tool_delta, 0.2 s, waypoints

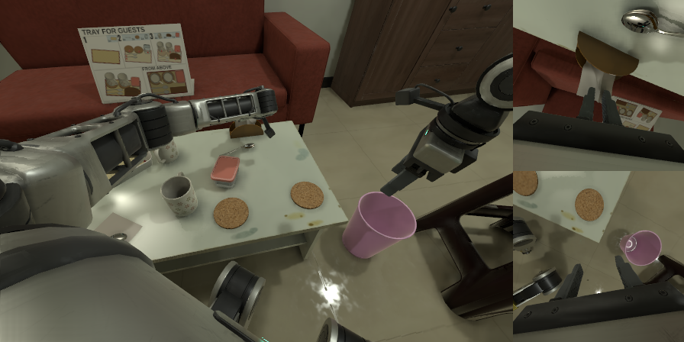R 274 300 250, -13 99 11, 66 0 75, 60. L -34 396 633, -26 62 74, -92 6 -38, 15. Base. Head 28 48. Camera 500, 0 74 67, 100 0 0

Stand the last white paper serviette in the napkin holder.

L499500485 B500500500 E499500
